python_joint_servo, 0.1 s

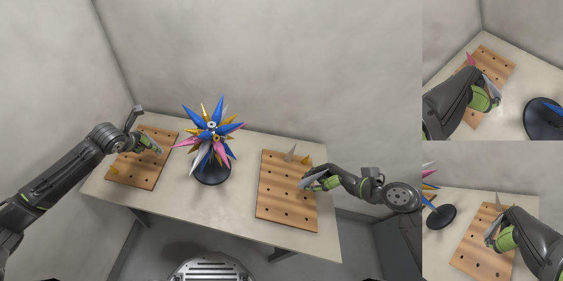R joints -23 39 19 112 74 -58 21, 366 -308 853, 2 69 -72, 97 -18 -15, 11, tips 15 28 124, 16 65 125, 6 44 65, -10 40 57, -21 41 52. L joints 27 44 -39 107 36 -70 94, 502 201 855, 9 -57 -82, -75 -58 32, 10, tips 15 -29 124, 15 -65 125, 6 -43 65, -10 -41 58, -22 -41 53. Torso joints 456. Base. Head 0 52. Camera 97 -1 1418, 62 0 -79, 0 -100 0
right.servo_j([-0.396, 0.680, 0.328, 1.960, 1.293, -1.014, 0.367])
right.gripper.move(0.011)
right.move_thumb(0.015, 0.028, 0.124)
right.move_index(0.016, 0.065, 0.125)
right.move_middle(0.006, 0.044, 0.065)
right.move_ring(-0.010, 0.040, 0.057)
right.move_little(-0.021, 0.041, 0.052)
left.servo_j([0.471, 0.777, -0.675, 1.859, 0.625, -1.223, 1.633])
left.gripper.move(0.010)
left.move_thumb(0.015, -0.029, 0.124)
left.move_index(0.015, -0.065, 0.125)
left.move_middle(0.006, -0.043, 0.065)
left.move_ring(-0.010, -0.041, 0.058)
left.move_little(-0.022, -0.041, 0.053)
torso.move(0.456)
base.move(0.000, 0.000, 0.000)
head.move(0.000, 0.907)

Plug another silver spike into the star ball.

right.servo_j([-0.387, 0.620, 0.345, 1.955, 1.348, -1.017, 0.512])
right.gripper.move(0.000)
right.move_thumb(0.016, 0.042, 0.121)
right.move_index(0.017, 0.053, 0.121)
right.move_middle(0.006, 0.045, 0.063)
right.move_ring(-0.010, 0.041, 0.057)
left.servo_j([0.487, 0.765, -0.614, 1.795, 0.850, -1.185, 1.574])
left.gripper.move(0.000)
left.move_thumb(0.016, -0.042, 0.121)
left.move_index(0.017, -0.053, 0.122)
left.move_middle(0.006, -0.044, 0.063)
left.move_ring(-0.010, -0.041, 0.057)
left.move_little(-0.022, -0.042, 0.051)
head.move(0.000, 0.909)
